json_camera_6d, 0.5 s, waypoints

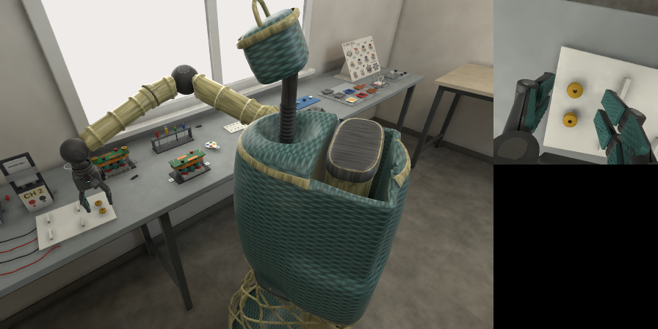R -566 143 1080, 3 82 58, -85 32 -41, 66. Base. Camera 1637, -3 -82 -58
{"arm": {"position": [-0.566, 0.143, 1.080], "rotation": [0.520, 0.479, -0.707, -0.854, 0.324, -0.408], "gripper": 0.066}, "base": [0.000, 0.000, 0.000]}

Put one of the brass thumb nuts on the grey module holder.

{"arm": {"position": [-0.565, 0.149, 1.086], "rotation": [0.519, 0.479, -0.708, -0.854, 0.319, -0.411], "gripper": 0.034}, "base": [0.000, 0.000, 0.000]}
